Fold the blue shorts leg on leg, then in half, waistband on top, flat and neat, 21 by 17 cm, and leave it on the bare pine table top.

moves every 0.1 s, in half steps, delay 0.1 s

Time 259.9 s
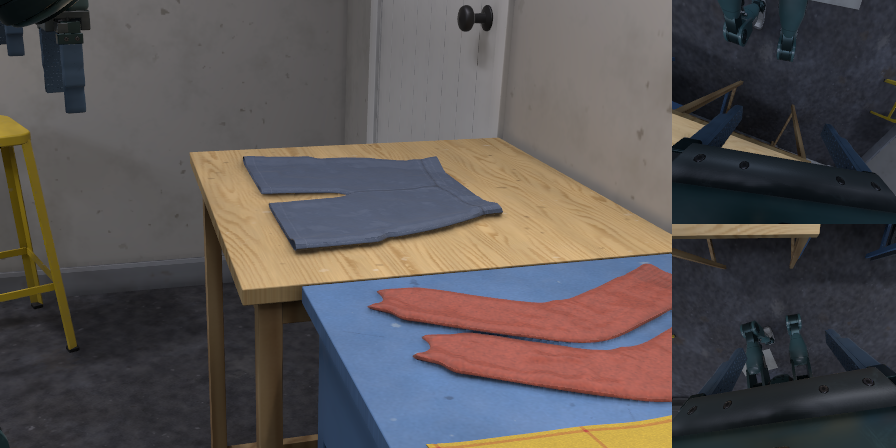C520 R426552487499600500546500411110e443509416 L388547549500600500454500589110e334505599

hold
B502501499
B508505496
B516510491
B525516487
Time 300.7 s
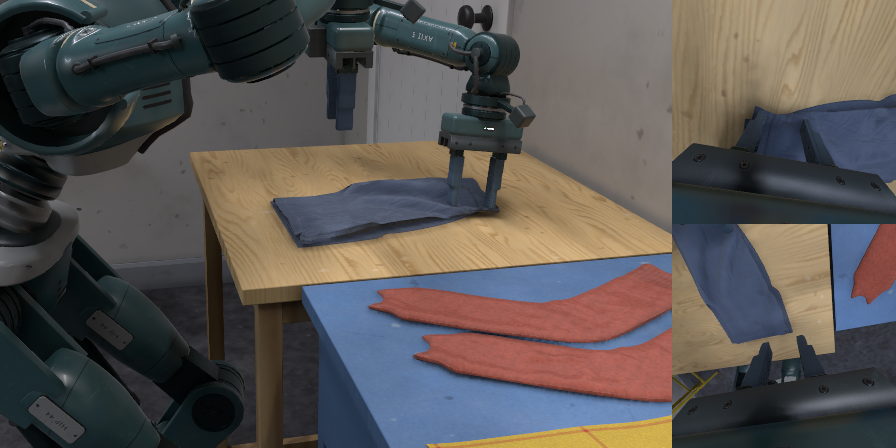C520 R503563514498600509525509404036e483523439 L552601548491599487404488476048e500539602

L502500488
L504498491
L503494493
L504482495
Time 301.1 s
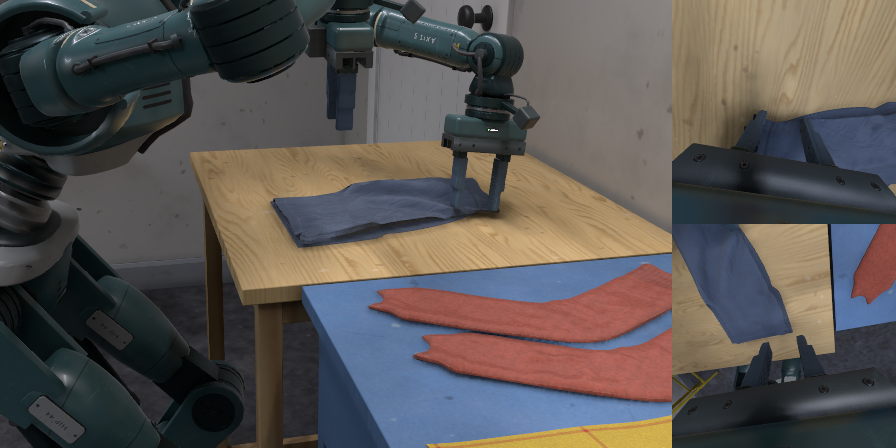C520 R503563514498600509525509404036e483523439 L553601546491599487404488476048e500539599

L505468498
L505462498
L507464498
L506474502
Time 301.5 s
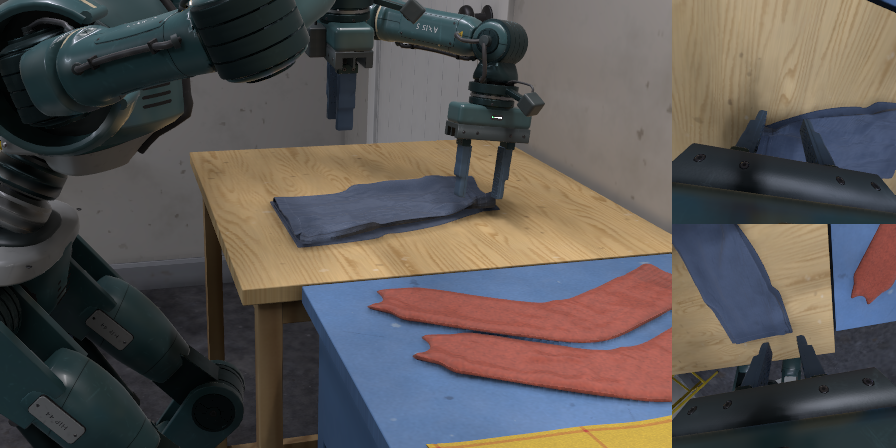C520 R503563514498600509525509404036e483523439 L554594545491599487404488476048e500536597

L506486507
L506494513
L504496517
L503496525
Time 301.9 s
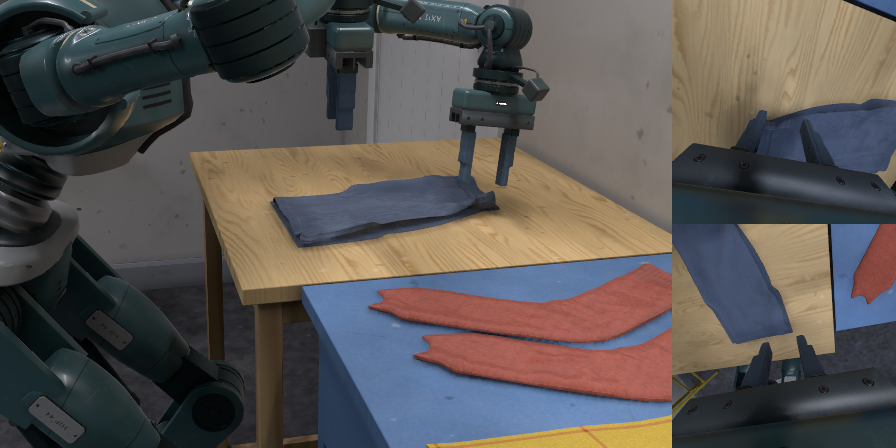C520 R503563514498600509525509404036e483523439 L556591547491599487404488476048e500535598

L502496533
L502496539
L501498541
L500498545
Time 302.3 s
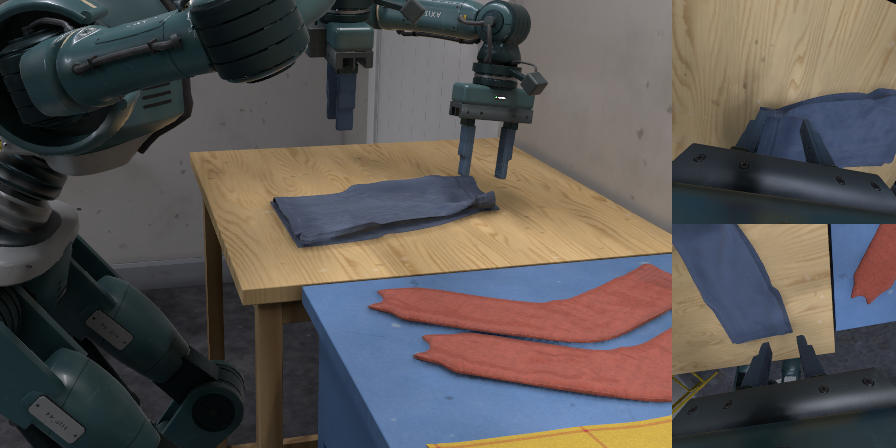C520 R503563514498600509525509404036e483523439 L556590554491599487404488476048e499534605

L498498549
L499498547
L500500539
L501500526
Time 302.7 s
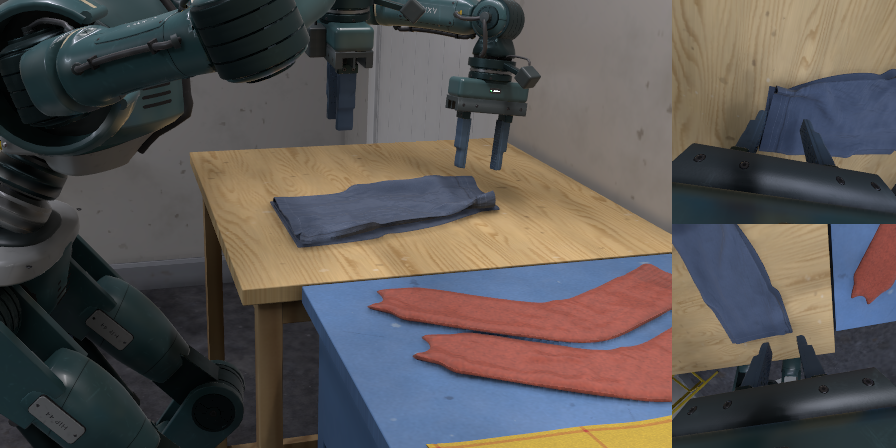C520 R503563514498600509525509404036e483523439 L556590564491599487404488476048e498534613

L500500517
hold
hold
hold
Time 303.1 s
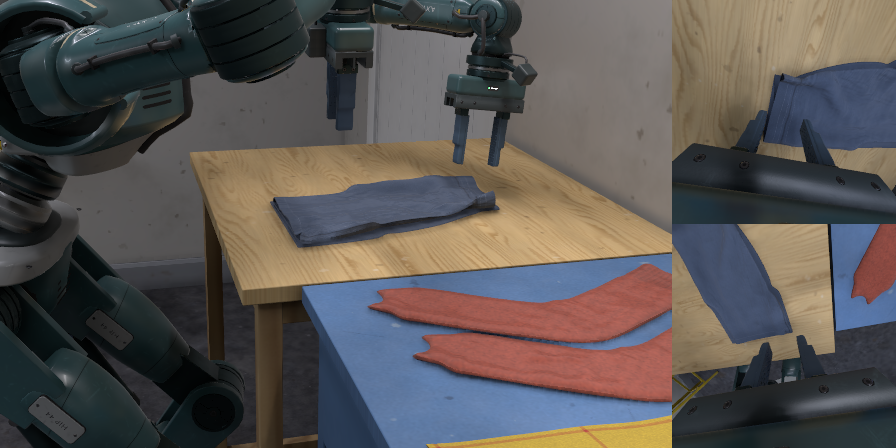C520 R503563514498600509525509404036e483523439 L556590567491599487404488476048e498533615

L500506500
L499514502
L501526503
L503532503
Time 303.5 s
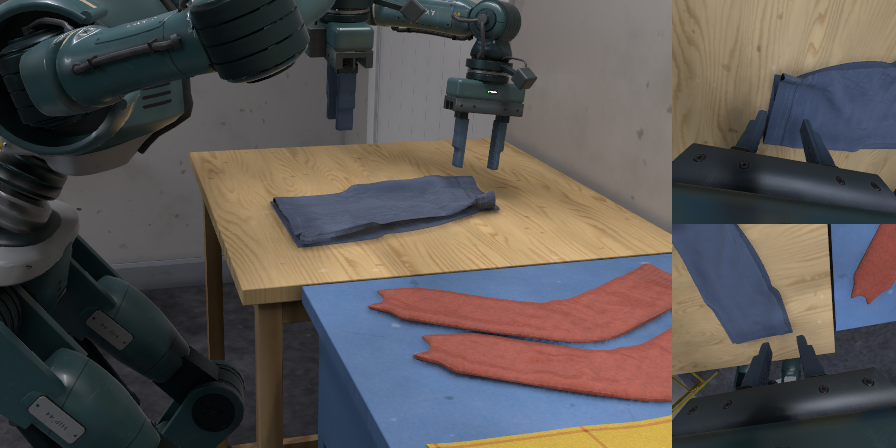C520 R503563514498600509525509404036e483523439 L556593567491599487404488476048e498535615

L501536503
L501534503
L501526503
L501518503
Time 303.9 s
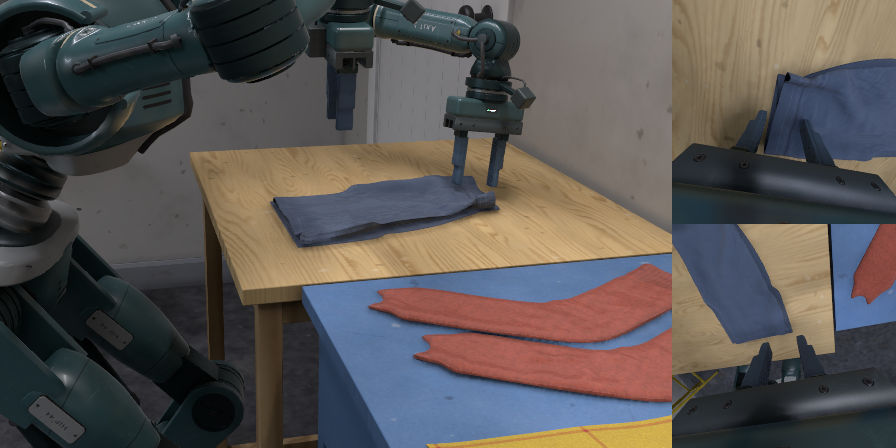C520 R503563514498600509525509404036e483523439 L556600568491599487404488476048e498538615

L501510503
hold
L500500500
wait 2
L500502500
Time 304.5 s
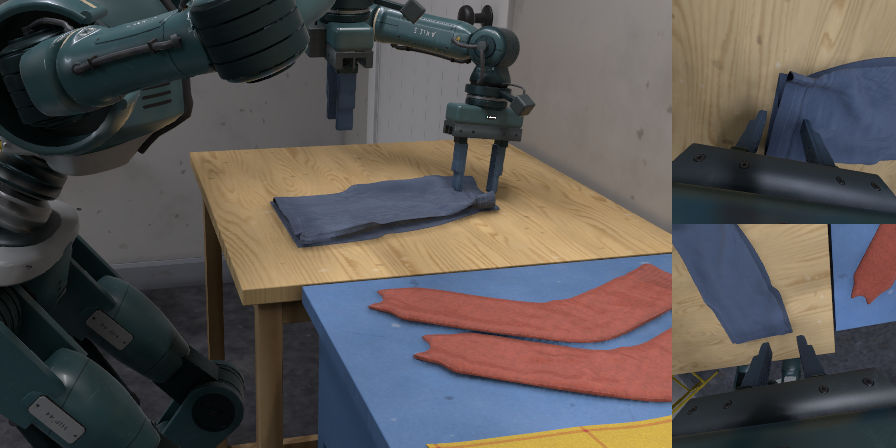C520 R503563514498600509525509404036e483523439 L556601568491599487404488476048e498539615

L501506498
L499508497
L498508499
L498508499
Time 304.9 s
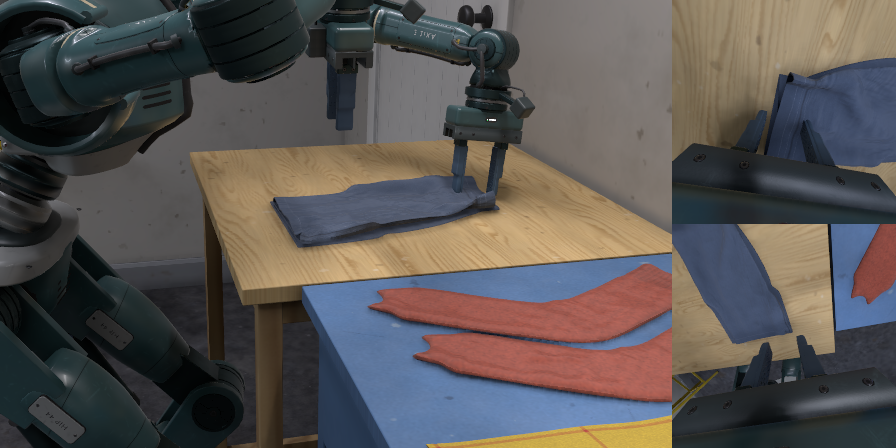C520 R503563514498600509525509404036e483523439 L556602568491599487404488476048e499540615

L500508500
L498508499
L498508499
L498508499
